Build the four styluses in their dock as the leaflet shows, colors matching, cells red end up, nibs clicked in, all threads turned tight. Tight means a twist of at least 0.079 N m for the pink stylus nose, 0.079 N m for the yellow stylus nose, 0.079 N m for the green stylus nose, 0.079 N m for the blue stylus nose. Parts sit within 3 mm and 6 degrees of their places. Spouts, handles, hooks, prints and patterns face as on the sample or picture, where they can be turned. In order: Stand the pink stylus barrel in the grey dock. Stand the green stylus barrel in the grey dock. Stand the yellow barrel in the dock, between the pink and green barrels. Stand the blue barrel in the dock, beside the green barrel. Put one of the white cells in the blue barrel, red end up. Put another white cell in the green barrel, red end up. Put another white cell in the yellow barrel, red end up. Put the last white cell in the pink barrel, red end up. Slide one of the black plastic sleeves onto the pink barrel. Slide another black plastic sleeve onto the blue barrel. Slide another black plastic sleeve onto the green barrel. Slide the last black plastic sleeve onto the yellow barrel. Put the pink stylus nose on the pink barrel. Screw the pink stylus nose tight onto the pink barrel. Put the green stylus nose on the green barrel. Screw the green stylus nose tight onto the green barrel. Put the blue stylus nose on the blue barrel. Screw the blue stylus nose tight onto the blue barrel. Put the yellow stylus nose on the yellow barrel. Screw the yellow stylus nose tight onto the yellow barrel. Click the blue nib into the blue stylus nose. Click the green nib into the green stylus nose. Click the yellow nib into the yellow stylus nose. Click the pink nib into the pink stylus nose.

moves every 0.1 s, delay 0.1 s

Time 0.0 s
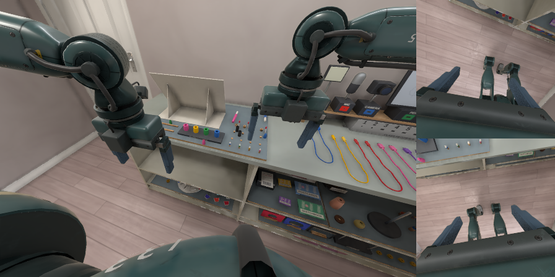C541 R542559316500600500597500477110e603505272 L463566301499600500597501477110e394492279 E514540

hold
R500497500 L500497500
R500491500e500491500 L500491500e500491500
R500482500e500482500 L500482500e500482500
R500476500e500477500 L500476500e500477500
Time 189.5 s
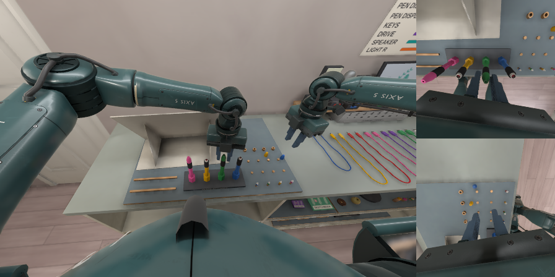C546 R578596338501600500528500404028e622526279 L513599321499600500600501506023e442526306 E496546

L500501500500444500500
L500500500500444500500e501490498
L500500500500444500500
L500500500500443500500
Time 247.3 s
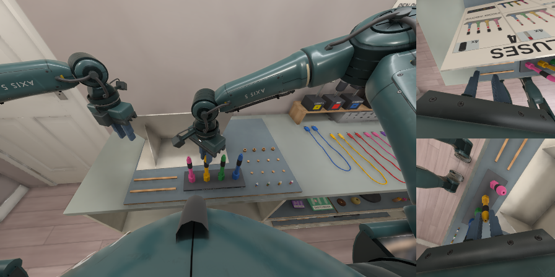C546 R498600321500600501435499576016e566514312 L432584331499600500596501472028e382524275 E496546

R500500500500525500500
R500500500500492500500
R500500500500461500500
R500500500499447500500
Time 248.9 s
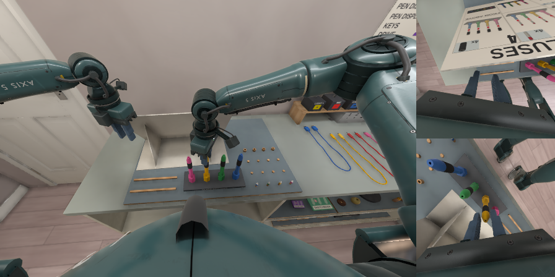C546 R498600321500600500472501404023e570522314 L432584331499600500596501472028e382524275 E496546

R500500500500445500500e502503500
R500500500500444500500
R500500500500444500500
R500500500500444500500
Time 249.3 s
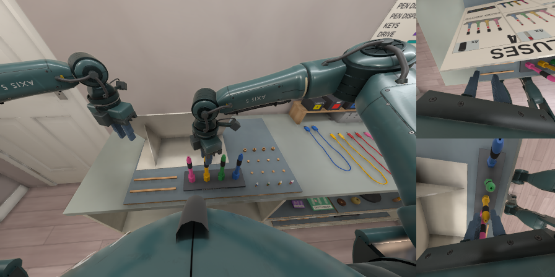C546 R498599321500600501552501415023e570524314 L432584331499600500596501472028e382524275 E496546

R500500500500444500500e502501500
R500500500500444500500
R500500500500446500497
R500500500500458500500
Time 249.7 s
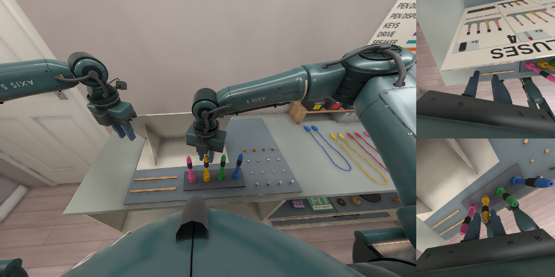C546 R498600321500600501598500482023e571526314 L432583331499600500596501472028e382524275 E496546

R500500500500472500497
R500500500500485500500
R500500500500495500497
hold
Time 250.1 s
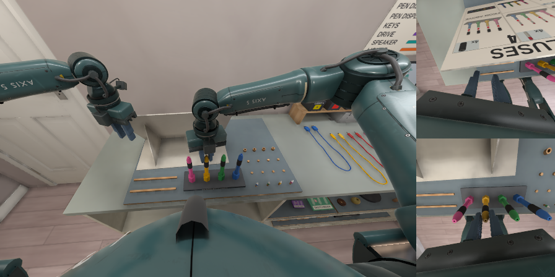C546 R498600321500600501596500528016e571527314 L432583331499600500596501472028e382524275 E496546

hold
R500500500500524500500
R500500500500547500500e498493499
R500500500500555500500
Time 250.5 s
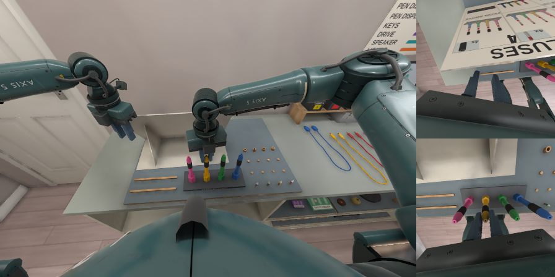C546 R498600321500600501599500515016e571527314 L432583331499600500596501472028e382524275 E496546

R500500500500555500500
R500500500500556500500
R500500500500557500500
R500500500500557500500
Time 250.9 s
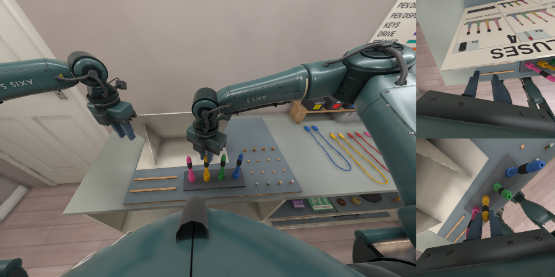C546 R498599321500600501571501430016e570524314 L432583331499600500596501472028e382524275 E496546

R500500500500556500500
R500500500500556500500e499492499
R500500500500556500500
R500500500500556500500
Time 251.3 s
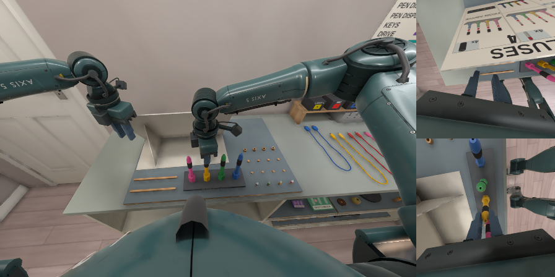C546 R498599321500600501506501400016e570523314 L432583331499600500596501472028e382524275 E496546

R500500500500556500500
R500500500500556500500
R500500500500556500500
R500500500500556501500e499491498
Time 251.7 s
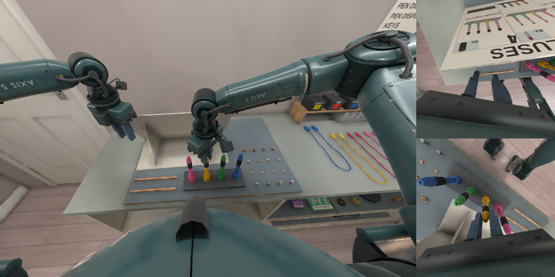C546 R498600321500600501423501436016e569520313 L432584331499600500596501472028e382524275 E496546

R500500500500556500500
R500500500500556500500
R500501500500556500500
R500501500500556500500
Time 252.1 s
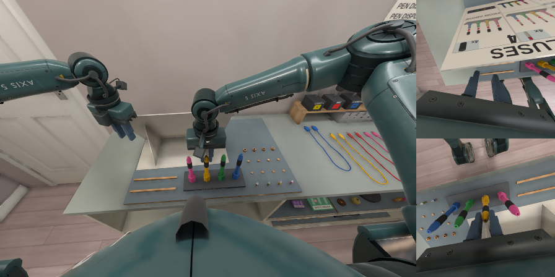C546 R498600321500600501401500513016e568517313 L432584331499600500596501472028e382524275 E496546

R500501500500556500500
R500501500500556500500
R500501500500554500507e495489497
R500501500500543500500
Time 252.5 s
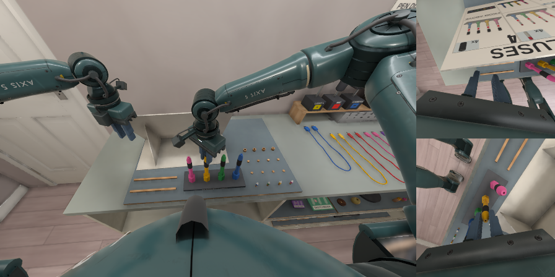C546 R498600321500600501444499583016e566513312 L432584331499600500596501472028e382524275 E496546

R500500500500525500500
R500499500500492500500
R501500500500461500500
R500500500500446500500
